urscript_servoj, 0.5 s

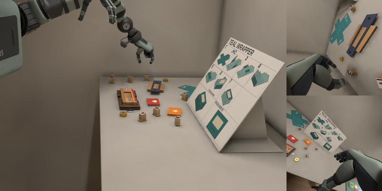R joints 157 1 77 99 73 -27 9, 403 49 342, 0 0 -100, 100 0 0, 81, tips 13 -10 103, 18 89 104, 3 90 105, -11 90 102. L joints 120 19 -64 88 -46 11 -20, 453 618 95, -6 33 -94, -99 -14 1, 24, tips 13 -14 104, 12 -65 105, 5 -37 62, -9 -34 56. Torso joints 673. Base. Camera 738 -972 461, -17 93 -31, 98 19 4
servoj([2.7328, 0.0145, 1.3453, 1.7293, 1.2706, -0.4741, 0.1573]) # right
rq_move(0) # right
set_thumb([0.013, -0.010, 0.103]) # right
set_index([0.018, 0.089, 0.104]) # right
set_middle([0.003, 0.090, 0.105]) # right
set_ring([-0.011, 0.090, 0.102]) # right
servoj([2.0940, 0.3320, -1.1174, 1.5358, -0.7989, 0.1876, -0.3447]) # left
rq_move(179) # left
set_thumb([0.013, -0.014, 0.104]) # left
set_index([0.012, -0.065, 0.105]) # left
set_middle([0.005, -0.037, 0.062]) # left
set_ring([-0.009, -0.034, 0.056]) # left
set_torso([0.673])
set_base([0.000, 0.000, 0.0000])

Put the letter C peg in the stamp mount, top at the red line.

servoj([2.0165, 0.3702, -1.0525, 1.4992, -0.7474, 0.2455, -0.3326]) # left
set_thumb([0.012, -0.014, 0.105]) # left
set_index([0.012, -0.064, 0.105]) # left
set_base([0.000, 0.000, -0.0003])
